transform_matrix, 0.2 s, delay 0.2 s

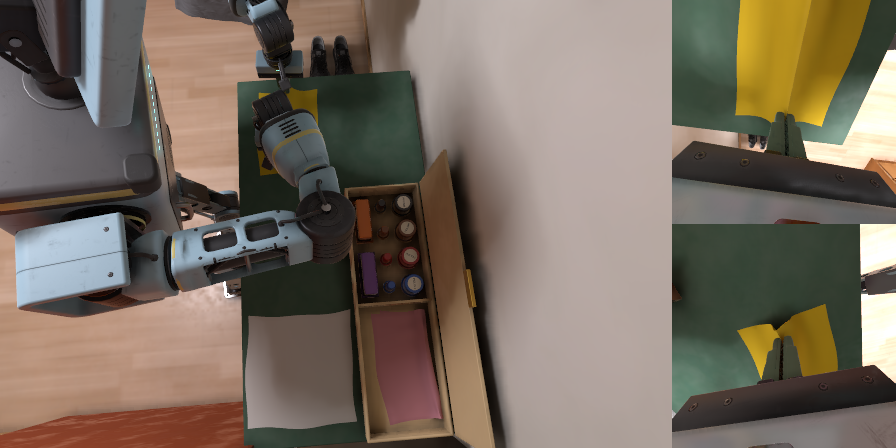R 314 40 67, 0 -1 -100, -97 22 0, 2. L 351 233 67, 0 -1 -100, -97 23 0, 2. Base. Camera 334 -427 1039, 6 26 -96, 97 -23 0
right matrix: -0.223 -0.975 0.002 0.314 -0.975 0.223 -0.012 0.040 0.011 -0.005 -1.000 0.067; gripper: 0.002
left matrix: -0.230 -0.973 -0.004 0.351 -0.973 0.230 -0.011 0.233 0.012 0.001 -1.000 0.067; gripper: 0.002
base: 0.000 0.000 0.000

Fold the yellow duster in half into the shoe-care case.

right matrix: -0.222 -0.975 -0.002 0.317 -0.974 0.222 -0.040 0.039 0.039 -0.007 -0.999 0.118; gripper: 0.000
left matrix: -0.221 -0.975 -0.006 0.352 -0.974 0.221 -0.037 0.232 0.037 -0.002 -0.999 0.118; gripper: 0.000
